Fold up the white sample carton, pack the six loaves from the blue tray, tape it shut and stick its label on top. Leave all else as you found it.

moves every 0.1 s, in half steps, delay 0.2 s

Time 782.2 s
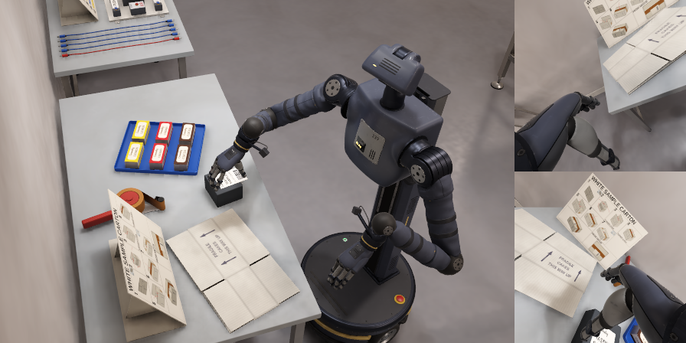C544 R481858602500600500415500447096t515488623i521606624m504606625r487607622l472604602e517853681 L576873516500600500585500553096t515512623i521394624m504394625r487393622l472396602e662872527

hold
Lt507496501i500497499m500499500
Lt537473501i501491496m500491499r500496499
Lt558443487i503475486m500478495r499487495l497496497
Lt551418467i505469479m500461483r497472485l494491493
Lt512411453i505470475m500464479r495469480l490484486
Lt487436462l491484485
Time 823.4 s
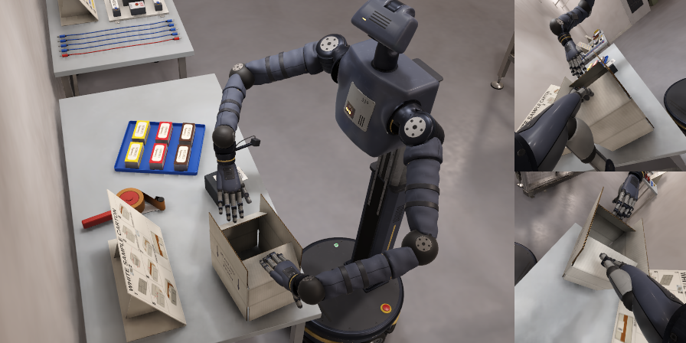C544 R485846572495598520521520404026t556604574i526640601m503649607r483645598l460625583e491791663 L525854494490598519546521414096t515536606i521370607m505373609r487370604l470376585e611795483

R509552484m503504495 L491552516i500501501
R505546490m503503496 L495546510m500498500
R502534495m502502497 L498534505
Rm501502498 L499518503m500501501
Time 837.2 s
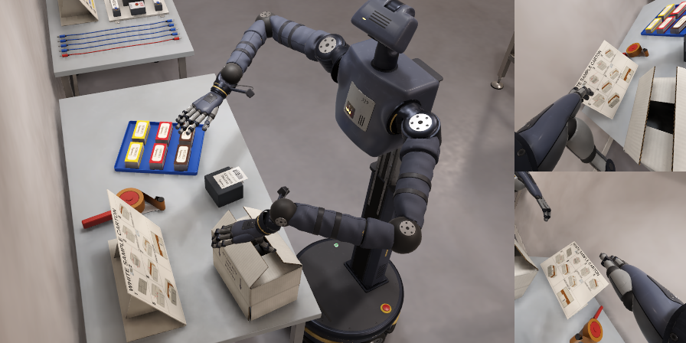C544 R458808610475591468444459428030t556604574i527644597m505654602r482645597l460623585e514769718 L495821500498600495598501481096t515536606i521370607m504370609r487370604l470376585e597779480

L493484467493444498500
L495484472493448498500
L498490482495460498500
L498496488495474498500
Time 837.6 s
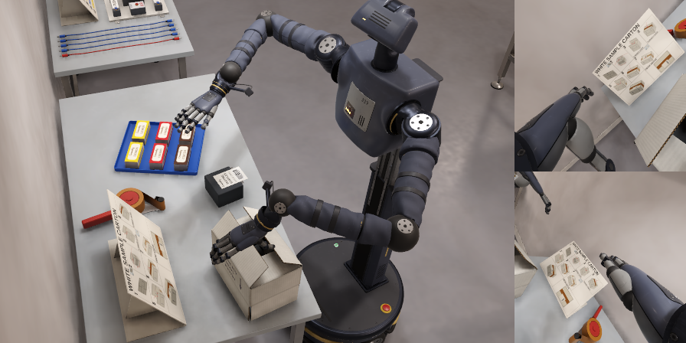C544 R458808611475591468444459428030t556604574i527644597m505654602r482645597l460623585e514769718 L494817492502599490597500523096t515536606i521370607m504370609r487370604l470376585e594777480

L498498494497486499500
hold
hold
hold
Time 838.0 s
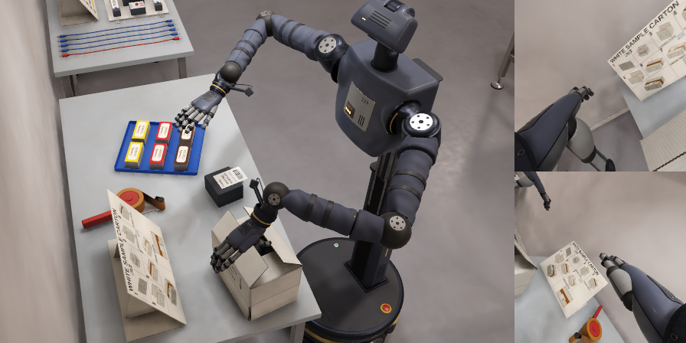C544 R458808611475591468444459428030t556604574i527644597m505654602r482645597l460623585e514769718 L493816489506599488590500543096t515536606i521370607m504370609r487370604l470376585e590776482

hold
hold
R501500502
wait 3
B501500498
B504500491
B509500480
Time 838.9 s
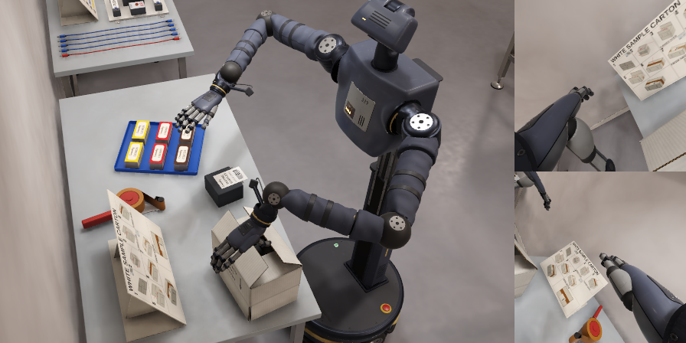C544 R458808611475591468444459428030t556604574i527644597m505654602r482645597l460623585e514769719 L493816489506599488590500543096t515536606i521370607m504370609r487370604l470376585e590776482

R496502501 B514500467
R495502504 L494502502 B518499456
B523499446
L496500506 B527498439
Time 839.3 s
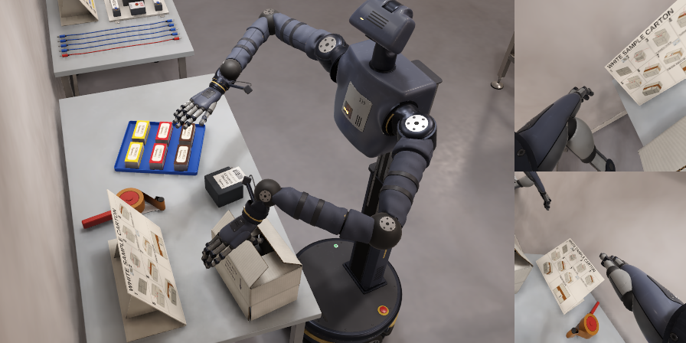C544 R455808617473591469441459430030t556604574i527644597m505654602r482645597l460623585e517769722 L485815493505599488592500539096t515536606i521370607m504370609r487370604l470376585e580776481

B529498432
R499502503 B531498426
B534497423
B536497419
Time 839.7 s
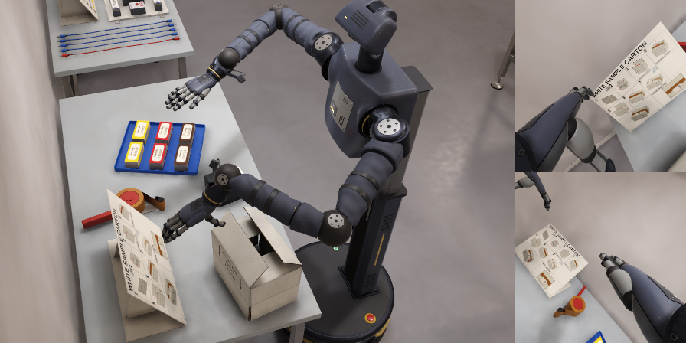C544 R449808637469591474431459440030t556604574i527644597m505654602r482645597l460623585e527769732 L459816510503599487597500525096t515536606i521370607m504370609r487370604l470376585e547776485

L499500503500502500500 B535497419
L499500503 B535497421
B534497423
B532497428
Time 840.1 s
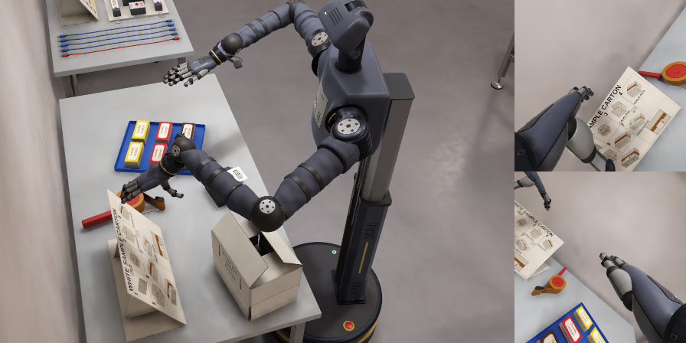C544 R445808668464591481419459457030t556604574i527644597m505654602r482645597l460623585e543769743 L425816542500599486600500502096t515536606i521370607m504370609r487370604l470376585e505776497

B529498434
B526498442
R501498497 B522498450
L503498497 B518499459
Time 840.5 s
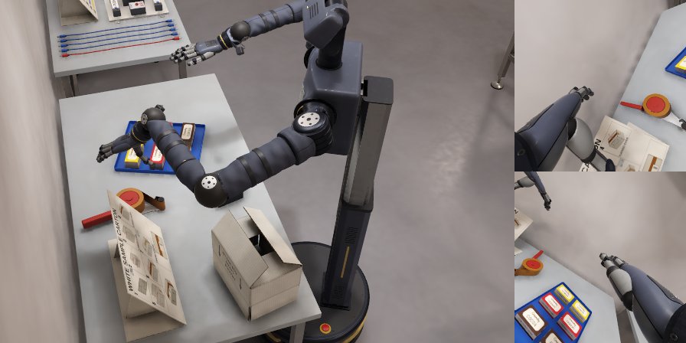C544 R448808702460591491411459479030t556604574i527644597m505654602r482645597l460623585e560769749 L398816584497599487597500476096t515536606i521370607m504370609r487370604l470376585e469776518

L502498495 B514499470
B509499480
R501498496 B504499490
R500498494 L502500495500498500500
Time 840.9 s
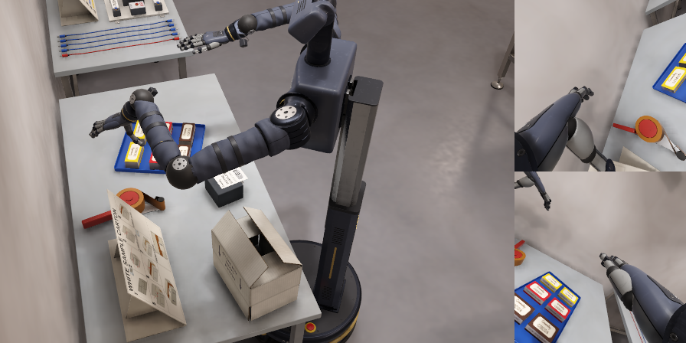C544 R453808718460591496409459490030t556604574i527644597m505654602r482645597l460623585e570769751 L389816608495599487593500464096t515536606i521370607m504370609r487370604l470376585e451776533

hold
R501498497
hold
hold
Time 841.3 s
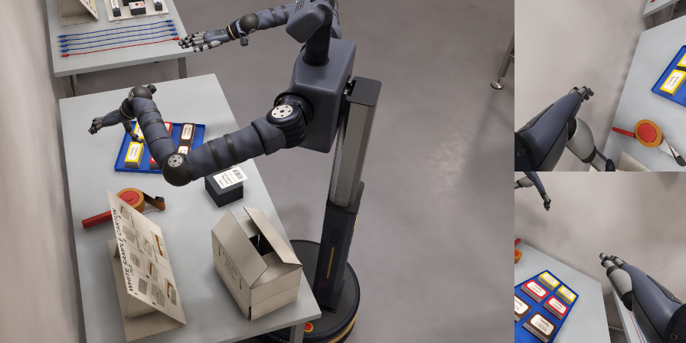C544 R454808719459591496409459492030t556604574i527644597m505654602r482645597l460623585e571769751 L388816610495599487593500463096t515536606i521370607m504370609r487370604l470376585e448776535

L499518503
L501538504
L501568508500502500500
L499592511
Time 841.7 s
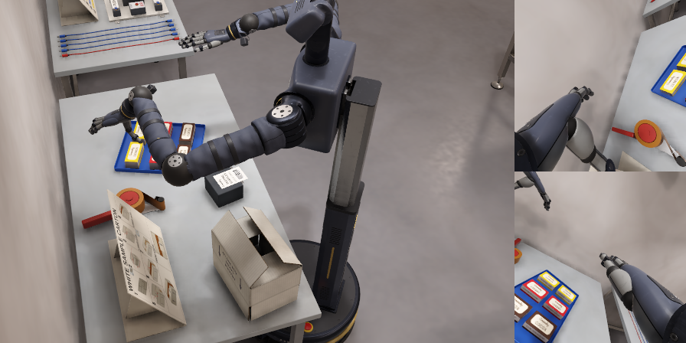C544 R454808720459591496409459492030t556604574i527644597m505654602r482645597l460623585e571769751 L388817610495599487593500463096t515536606i521370607m504370609r487370604l470376585e448777535

L500610513
L500616513500502500500e508544518
L501616515e510544522
L500616513501502502500e510546528
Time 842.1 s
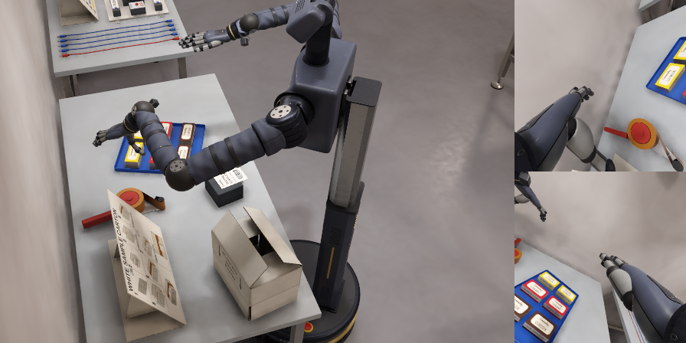C544 R454808719459591497409459492030t556604574i527644597m505654602r482645597l460623585e571769751 L388832612495599487593499463096t515536606i521370607m504370609r487370604l470376585e450785537

L500612513501502502500
R499500498 L499602511
L501578508
R500500500 L500552506501502502500
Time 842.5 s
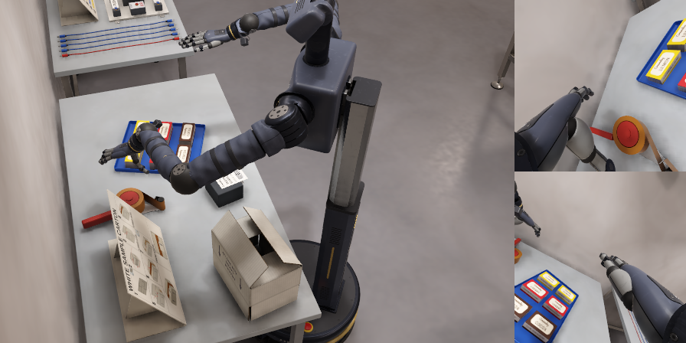C544 R454808720459591497409459492030t556604574i527644597m505654602r482645597l460623585e571769751 L388860616495599487592499461096t515536606i521370607m504370609r487370604l470376585e452795543

L501524504
L502508499
L500498500
hold
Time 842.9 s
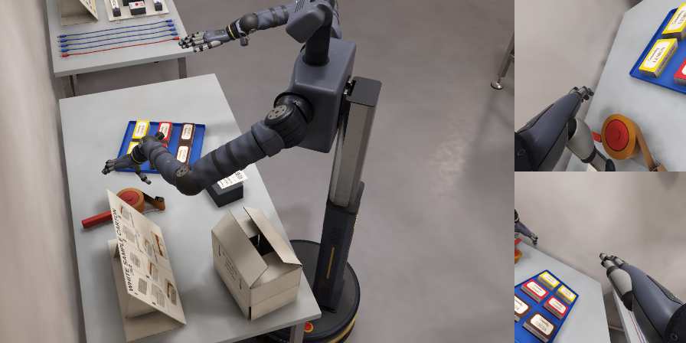C544 R454808720460591496409459492030t556604574i527644597m505654602r482645597l460623585e571769751 L388872617495599487592500460096t515536606i521370607m504370609r487370604l470376585e454800547

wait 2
L499510498498502501500
L496524495498504501500
L494546489498508501500
L491560486496512501500
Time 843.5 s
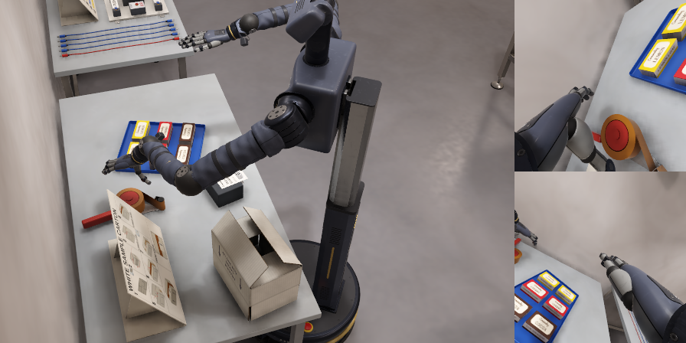C544 R454808720459591496409459492030t556604574i527644597m505654602r482645597l460623585e571769751 L388873617494599487591500460096t515536606i521370607m504370609r487370604l470376585e454801548

L491568486496512501500
L492564490499510503500e506516525
L495558491499506503500
L499550496
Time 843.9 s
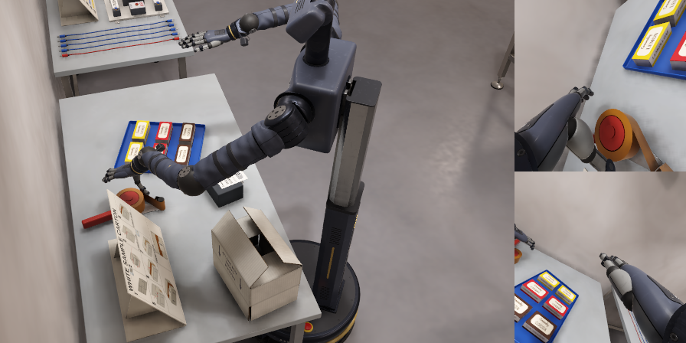C544 R454808719459591497409459492030t556604574i527644597m505654602r482645597l460623585e571769751 L386884614493599485588499453096t515536606i521370607m504370609r487370604l470376585e456804551

L501542497
L500534500500500500500
L500526500
L500518500
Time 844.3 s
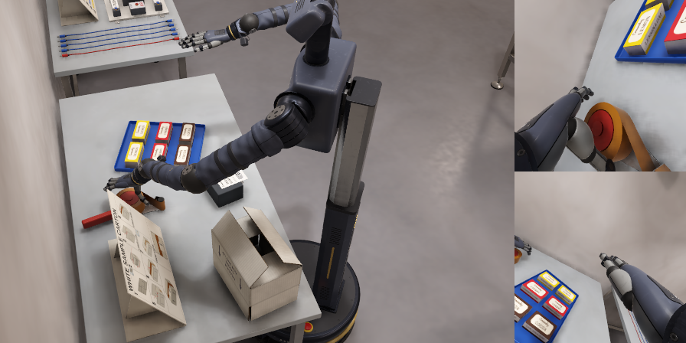C544 R454808720459591497409459492030t556604574i527644597m505654602r482645597l460623585e571769751 L385895613491598485587500451096t515536606i521370607m504370609r487370604l470376585e458808557

L500508500
hold
hold
hold
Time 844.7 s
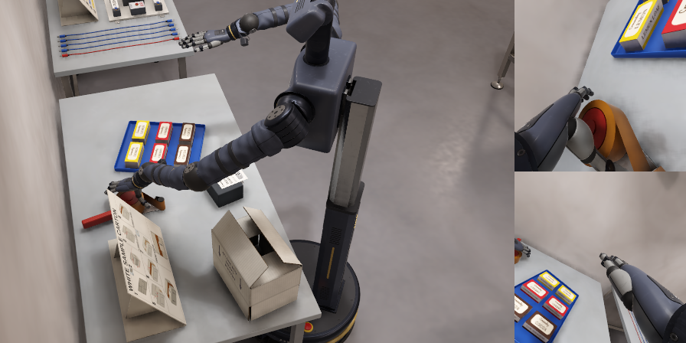C544 R454808719459591497409459492030t556604574i527644597m505654602r482645597l460623585e571769751 L385899613492598485587500450096t515537605i521370607m504370609r487370604l470376585e458809560

Li500509507m500508507r500508507l502508508
Li500512510m500512510r500512510l502511511
Li500512510m500512510r500512509l502511511
Li500512508m500512508r500512508l500512509
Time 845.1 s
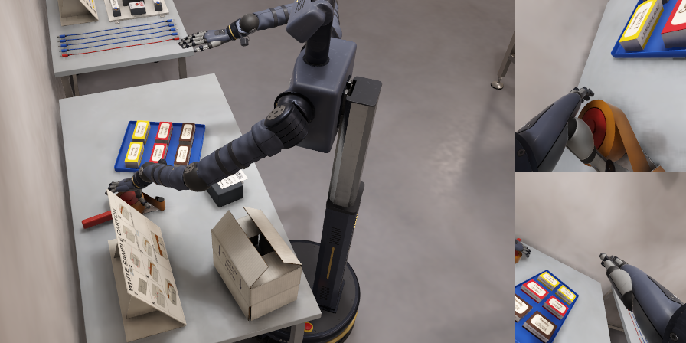C544 R454808719459591497409459492030t556604574i527644597m505654602r482645597l460623585e571769751 L385899613492598485587500451096t515537605i521374610m504374612r487373608l471381590e459809560

Li500513508m500513507r500512507l500512508
Li500513507m500513506r500511507l500513508
Li500512505m500512504r500510504
Li500502500m500511501r500511502l500503501
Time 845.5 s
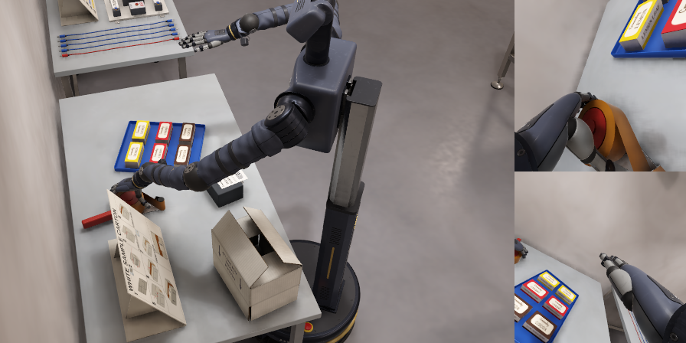C544 R454808719459591497409459492030t556604574i527644597m505654602r482645597l460623585e571769751 L385899613492598485587500451096t515537605i521389622m504390623r487389619l472397603e459809560

R499500498 L501504496t500498501i500504501m500501500r500506500l500498499
Lt500494505i500504502m500499500r500503500
hold
Li499505502m500502501
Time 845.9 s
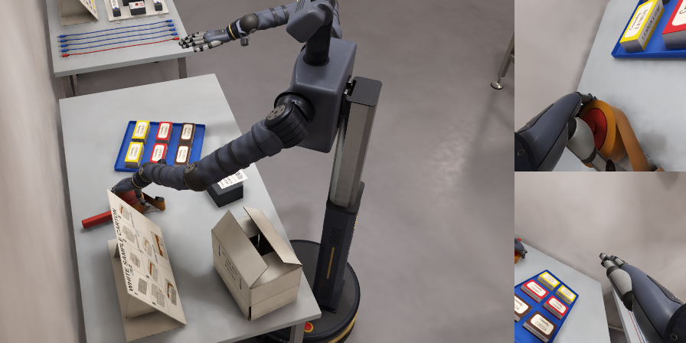C544 R454808719459591497409459492030t556604574i527644597m505654602r482645597l460623585e571769751 L385899613492598485587500450096t515537605i522392623m504397625r487400621l472402606e458809560

Lt500495504i499508503
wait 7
R500500500 L501506497
hold
Lt502495503
hold
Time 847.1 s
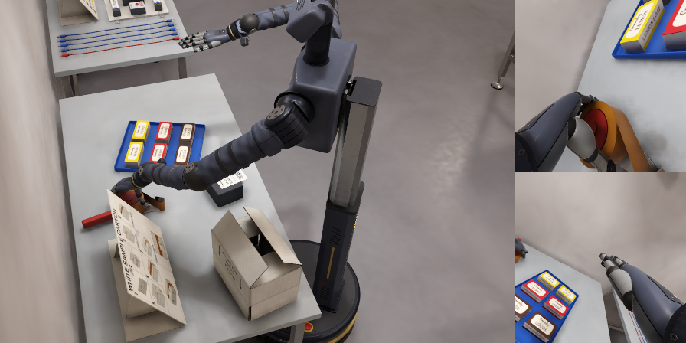C544 R454808719459591496409459492030t556604574i527644597m505654602r482645597l460623585e571769751 L385899614491598485587500450096t515537606i522390622m504398626r487400621l472400605e458809560

hold
L503506497501500504500
L504506494504502507500
L504506494506502511500
L504506494507502515500
L504508494510504516500
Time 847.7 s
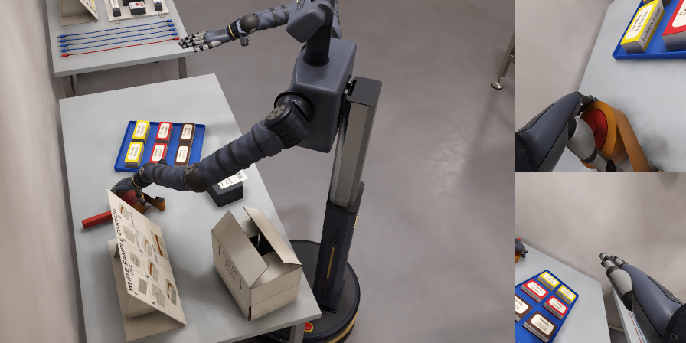C544 R454808720459591496409459492030t556604574i527644597m505654602r482645597l460623585e571769751 L385899614489598486587503450096t516537606i522390623m504398626r487400621l472400605e459810559

L504508494510504518500
L504508494510502516500t500494504i499504501
L504510492506502513500
hold
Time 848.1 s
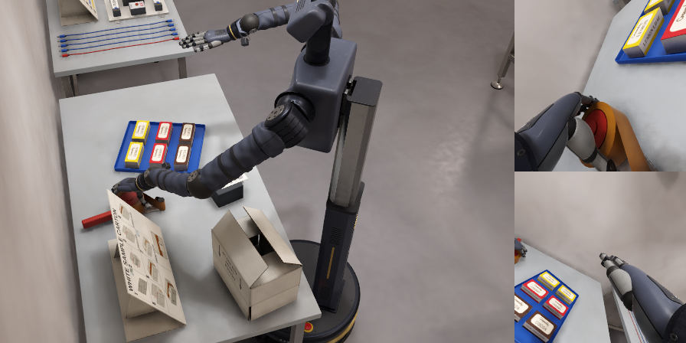C544 R454808720459591496409459492030t556604574i527644597m505654602r482645597l460623585e571769751 L385898614479597492585514449096t516537605i521392623m504398626r487400621l472400605e462813554

R497500499
hold
Lt499494505i501504502
hold
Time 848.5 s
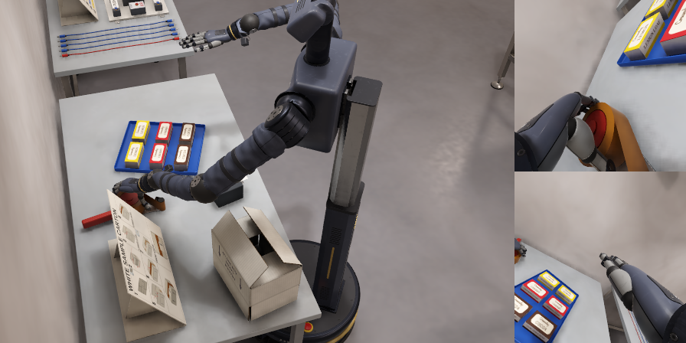C544 R454808720459591496409459492030t556604574i527644597m505654602r482645597l460623585e571769751 L385898614475597494584519449096t516537605i521392623m504398626r487400621l472400605e464815552

hold
hold
R498500501
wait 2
L499508496500500500500t500496502i500504501
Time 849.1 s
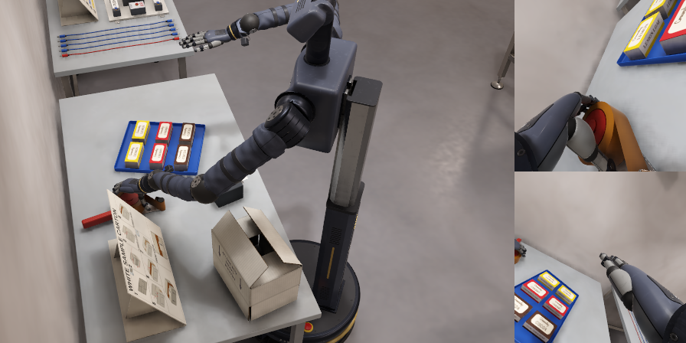C544 R454808720459591496409459492030t556604574i527644597m505654602r482645597l460623585e571769751 L386898614475597494584519449096t515536607i521392623m504397626r487400621l472400605e464815552

L499508496499500496500
L499504498496500493500
L506502500494498489500e482482504
L518502502495500491500
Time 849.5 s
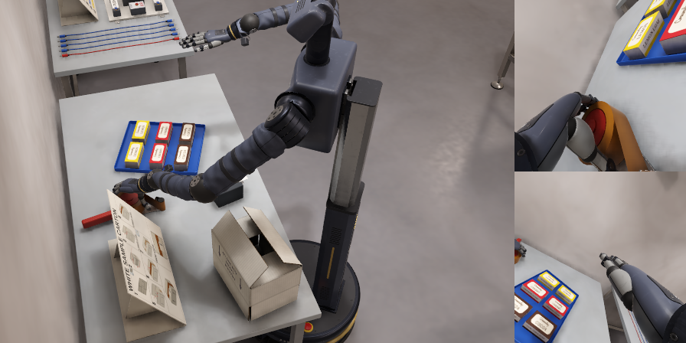C544 R454808720459591496409459492030t556604574i527644597m505654602r482645597l460623585e571769751 L386898614476597494584517449096t516536607i521393623m504397626r487400621l472400605e464814553

L532502506496500493500t499497502i500504502m500504500r500502500
L544502510i500504502r500503501
L551502512499502498500t500498502i500505502m500505500
L553504512t501496503i500506502
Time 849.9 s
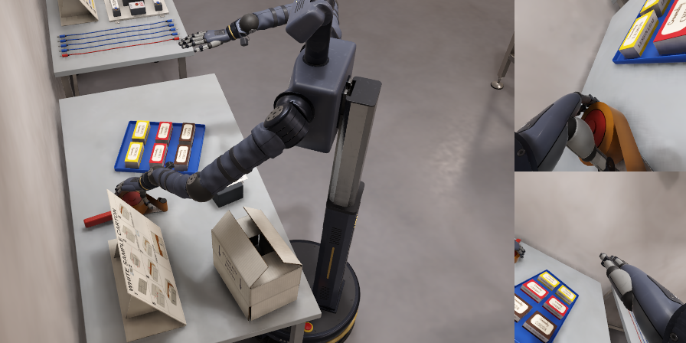C544 R454808720460591496409459492030t556604574i527644597m505654602r482645597l460623585e571769751 L390898614482598490585511449096t515534608i521392623m504397626r487399621l472400605e462812552

L553504514499500498500t501495504i500507502
L552504516499496498500t501494504m500504501l500501500
L550504517500492500500
L542504519500486500500t501494504i500505502m500505501
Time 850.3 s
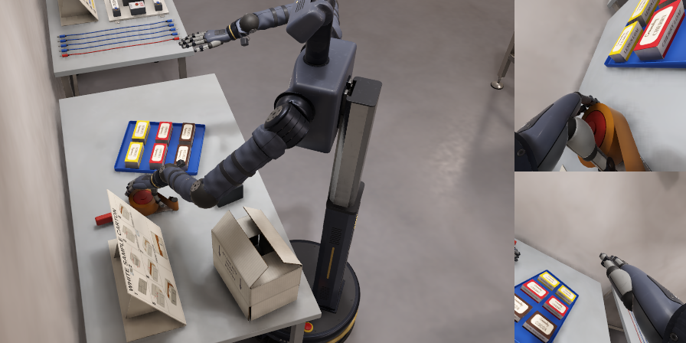C544 R454808719459591497409459492030t556604574i527644597m505654602r482645597l460623585e571769751 L400897617482598490585510449096t514533609i521395624m504398625r487401622l472400605e465815547

L537504523499480498500m500506500e511516520
L530504526499478498500t502493504i500507502r501502500
L526506527500478500500i500509503
L522506528500478500500
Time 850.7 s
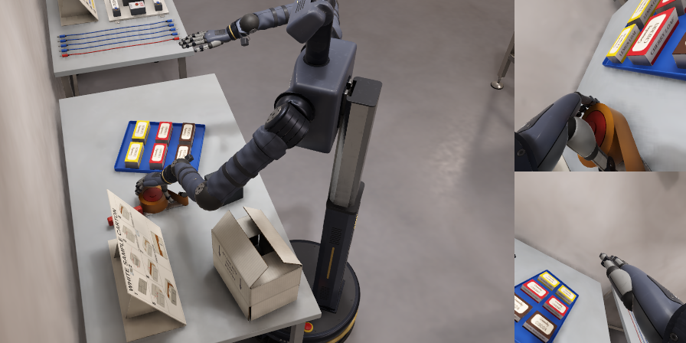C544 R454808719459591497409459492030t556604574i527644597m505654602r482645597l460623585e571769751 L407897620483598489590511457096t514533609i521393624m503399626r487400622l473404607e468818548

L522506528499478498500t501492506i500509503m500506501r500503500
L520506527499480498500
L518506523500482500500t502490506i500511503m501507501
L517506518500488500500
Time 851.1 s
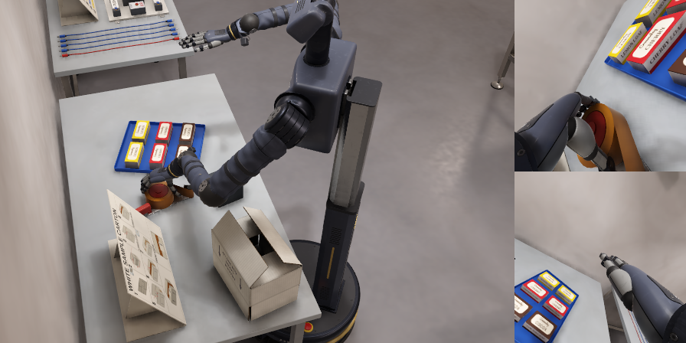C544 R454808719459591497409459492030t556604574i527644597m505654602r482645597l460623585e571769751 L411897625485598486596511472096t514533609i521394624m503399626r487401622l473404607e470821555

L512506511497492499500t502489506i500511503m501507500
L507506508t502487507i500511503m500509500r501504501
L504506505500498500500
L503506503t502487507i500513503r501505501
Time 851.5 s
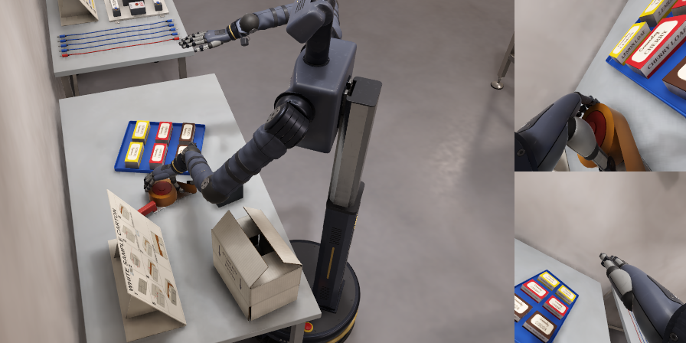C544 R454808719459591497409459492030t556604574i527644597m505654602r482645597l460623585e571769751 L414897628487598484598510482096t514533609i521396625m504399626r487401622l473404607e472823560

Lt501486508i499514503m500510500r501504500
hold
Lt501485508i499513503m500511500
Lt502484508r501505501
Le487488505
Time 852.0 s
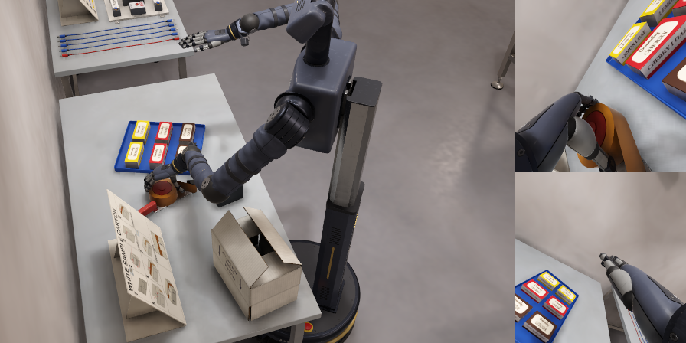C544 R454808719459591497409459492030t556604574i527644597m505654602r482645597l460623585e571769751 L414897629487598485598511482096t514532610i521398625m503400626r487402622l473404607e472823560

Lt502483509i500515504m501512501r501506501e472476505
Le468472507
Le469472508
Lt502482509i499518504m500513500e472472512
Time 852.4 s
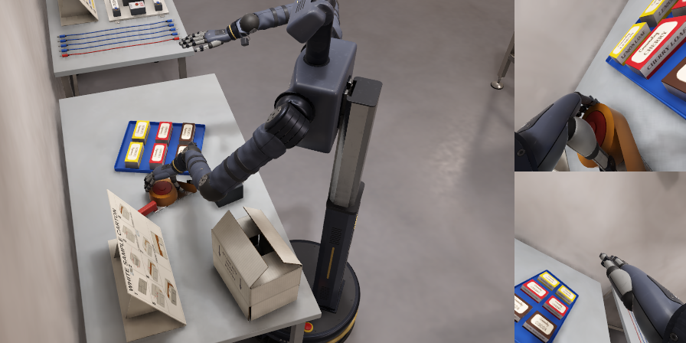C544 R454808719459591497409459492030t556604574i527644597m505654602r482645597l460623585e571769751 L414897629487598485598511482096t515532610i521396625m503400626r487402622l473404606e469821561

Le479478512
hold
hold
hold
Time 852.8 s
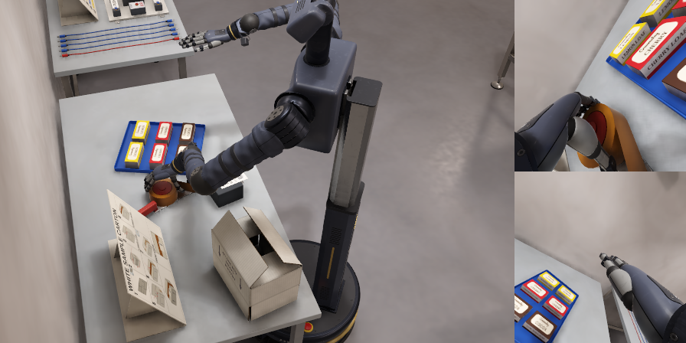C544 R454808719459591497409459492030t556604574i527644597m505654602r482645597l460623585e571769751 L414897629487598485598511482096t515532610i521396625m503400627r487402622l473404606e463815562

L504508507500496500500
L506508513500492500500
L511508520499490498500t501483509i499518504
L513508525499488498500
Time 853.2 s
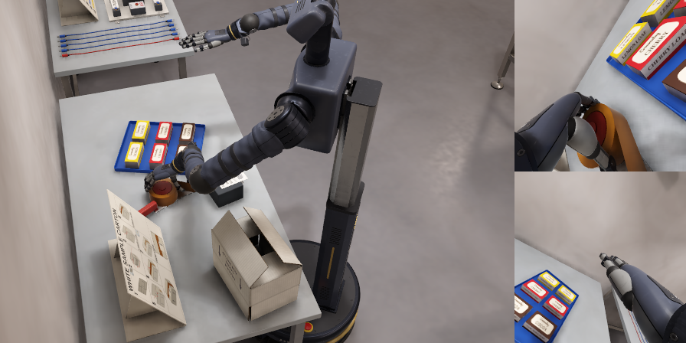C544 R454808719459591497409459492030t556604574i527644597m505654602r482645597l460623585e571769751 L414897629487598485598511483096t515532610i521396625m503400627r487402622l472404606e462814562

L519508525500486500500
L526508521500488500500
L530508515498490501500
L531508511497492499500t499484508l500498499
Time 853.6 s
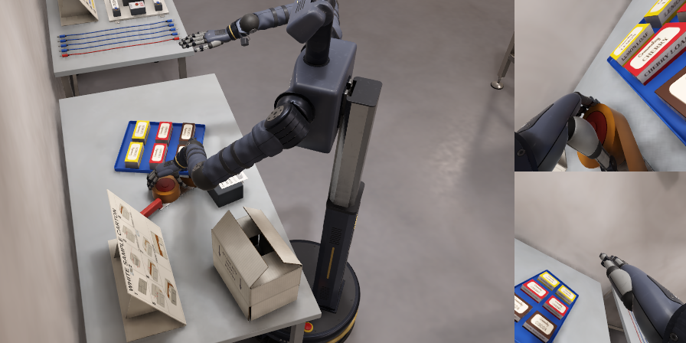C544 R454808719459591497409459492030t556604574i527644597m505654602r482645597l460623585e571769751 L416897633488598484599510492096t515532610i521396625m503401626r487403622l472403606e464816568

L533508510499492498500
L532508506
L529508505499496498500t497483509m501512501
L526508502500496500500
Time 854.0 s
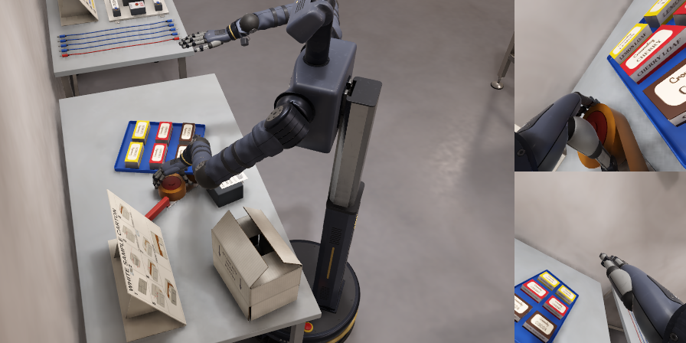C544 R454808719459591497409459492030t556604574i527644597m505654602r482645597l460623585e571769751 L421897635489598483599511498096t516533610i521396625m503401626r487403622l473403606e466818570

R497500499 L524508502500496500500
L523508500497496499500
L520508502
R500500500 L515508501499498498500e502500506
